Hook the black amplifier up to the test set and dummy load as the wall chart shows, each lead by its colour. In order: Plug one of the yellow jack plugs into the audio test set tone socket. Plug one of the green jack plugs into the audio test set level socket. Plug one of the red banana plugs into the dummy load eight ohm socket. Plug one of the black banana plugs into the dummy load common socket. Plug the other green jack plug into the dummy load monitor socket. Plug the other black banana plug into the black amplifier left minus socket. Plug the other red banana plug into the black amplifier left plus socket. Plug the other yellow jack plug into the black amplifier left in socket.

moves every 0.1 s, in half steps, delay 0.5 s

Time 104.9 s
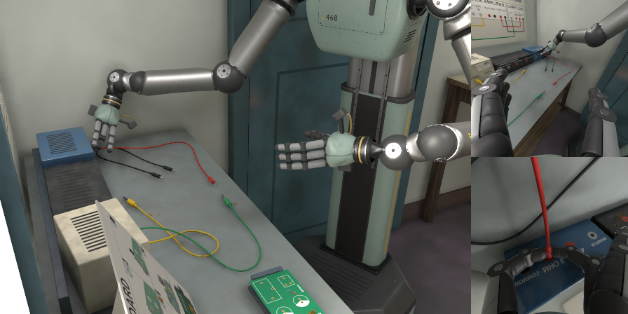C527 R395661581472578444544459420004t500487629i523601630m500509631r477597634e497603592 L539618503416518552553501585126t500576645i523426647m500426647r477426647e663609506

Rt500499500r500502498
Rt500499500m500501500r500504497
Rt500496500m500503500r500504497
Rt500492500m500508499r500503498
Rt500493500m500510499r500502498
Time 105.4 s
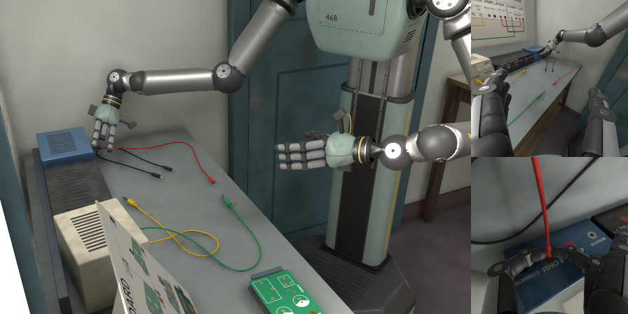C527 R394660581472578444544459420006t500486629i523601630m500510631r477596635e497603592 L539618503416518552553501585126t500576645i523426647m500426647r477426647e663609506

Rt500497500i500501499m500507499
Rm500502500r500502498
Rr500505496
hold
R500494500i500502498r500505495
